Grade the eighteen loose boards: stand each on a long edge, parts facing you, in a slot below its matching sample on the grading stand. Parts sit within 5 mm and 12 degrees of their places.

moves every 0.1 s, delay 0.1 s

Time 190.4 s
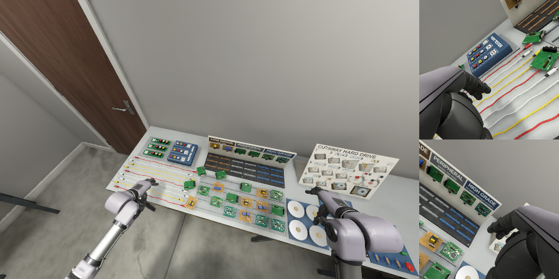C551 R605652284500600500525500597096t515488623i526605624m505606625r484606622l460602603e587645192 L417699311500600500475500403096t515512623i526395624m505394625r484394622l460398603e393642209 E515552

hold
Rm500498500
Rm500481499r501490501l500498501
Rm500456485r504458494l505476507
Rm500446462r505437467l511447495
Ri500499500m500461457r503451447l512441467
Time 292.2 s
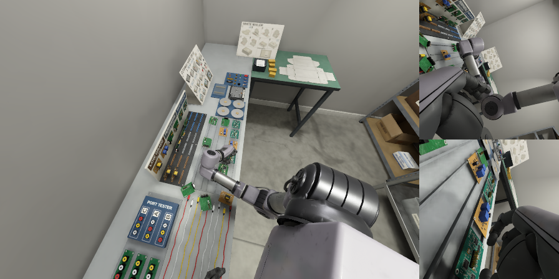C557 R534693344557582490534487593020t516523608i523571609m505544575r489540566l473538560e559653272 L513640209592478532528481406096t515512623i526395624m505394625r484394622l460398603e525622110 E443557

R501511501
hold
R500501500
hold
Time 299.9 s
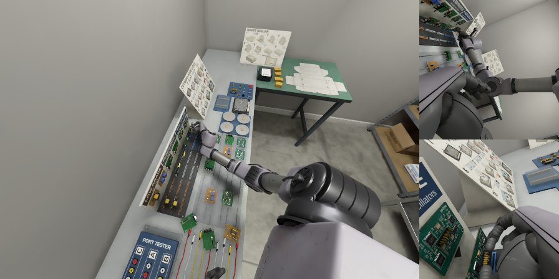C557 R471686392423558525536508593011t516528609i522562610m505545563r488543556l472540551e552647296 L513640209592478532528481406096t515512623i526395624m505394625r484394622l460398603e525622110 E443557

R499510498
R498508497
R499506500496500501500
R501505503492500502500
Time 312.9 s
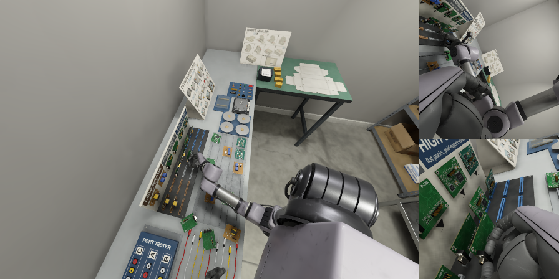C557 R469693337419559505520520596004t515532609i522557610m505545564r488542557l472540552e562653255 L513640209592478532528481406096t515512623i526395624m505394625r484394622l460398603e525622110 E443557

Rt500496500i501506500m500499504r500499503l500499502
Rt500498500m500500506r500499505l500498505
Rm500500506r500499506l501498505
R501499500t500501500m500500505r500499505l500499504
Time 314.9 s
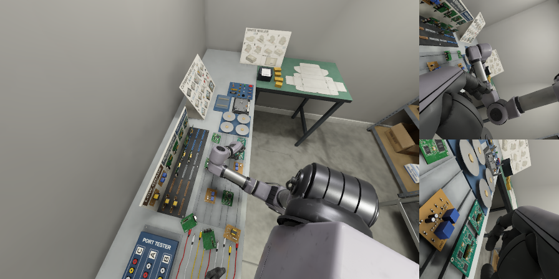C557 R546685345561579489533488594009t515530609i522563610m505544574r489540566l473538559e571651276 L513640209592478532528481406096t515512623i526395624m505394625r484394622l460398603e525622110 E443557

hold
hold
R505509507t500499500i500502500
R508517514t500495500i500505500
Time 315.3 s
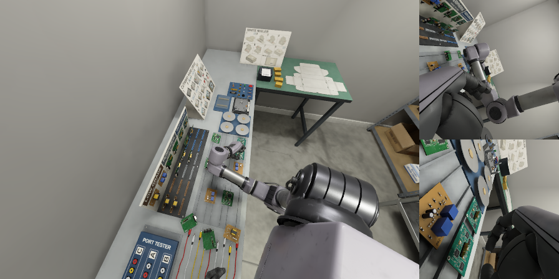C557 R546686346563577489533487594009t515529609i522563610m505544574r489540566l473538559e570652276 L513640209592478532528481406096t515512623i526395624m505394625r484394622l460398603e525622110 E443557

R507519513t500493500i501507500
R504517507
R501515502
R500511501
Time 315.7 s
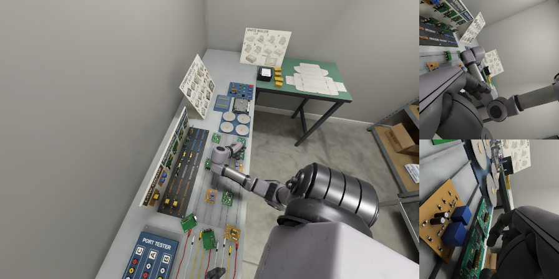C557 R549694350563576489533487594019t515523609i523570610m505544574r489540566l473538559e571651279 L513640209592478532528481406096t515512623i526395624m505394625r484394622l460398603e525622110 E443557

R500506500
hold
hold
hold
Rt500504500i500496500
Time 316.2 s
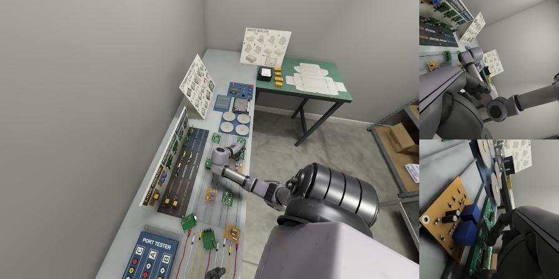C557 R549696350563577489533487594019t515523609i523570610m505544574r489540566l473538559e570651279 L513640209592478532528481406096t515512623i526395624m505394625r484394622l460398603e525622110 E443557

Rt500505500i499495500
Ri499495500
Ri499495500
Ri499495500
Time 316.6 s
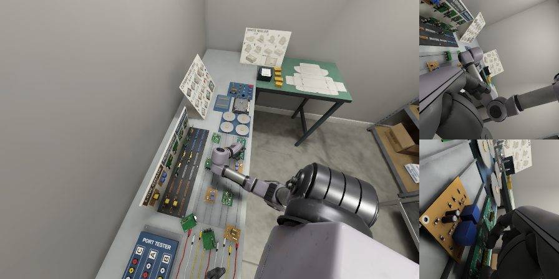C557 R549696350563577489533487594012t515527609i522564610m505544574r489540566l473538559e570651279 L513640209592478532528481406096t515512623i526395624m505394625r484394622l460398603e525622110 E443557

Rt500502500i500497500
Rt501500499i500498499
Rt501502498i500497498m500500498r500500498l500500499
Rm500500497r500500497l500500498
Rt500505498i500495498m500500497r500500497l500500497
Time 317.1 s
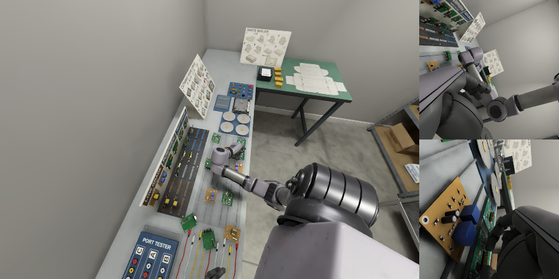C557 R549696350563577489533487594011t516527608i522562609m505544573r489540565l473538559e570651279 L513640209592478532528481406096t515512623i526395624m505394625r484394622l460398603e525622110 E443557

Rm500500497r500500497
Rt500506499i499494498m500500497l500501498
Rt500507498i499493497m500500497r500501498l500501498
R499498500t501508498i500492497m500500497r500501498
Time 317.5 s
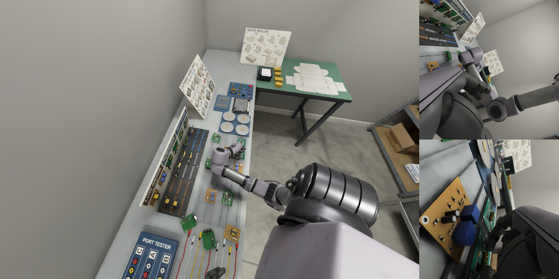C557 R549696351563577489533487594010t515527609i522561610m505544569r489540561l473538555e570651279 L513640209592478532528481406096t515512623i526395624m505394625r484394622l460398603e525622110 E443557

R499494500t501509497i499491496m500500497r500501498l500501498
R496488503501500504500t501510496r500501498
R489482508503499512500t502511496i499490495m500501498r500501498l500501498
R478480515505499520500
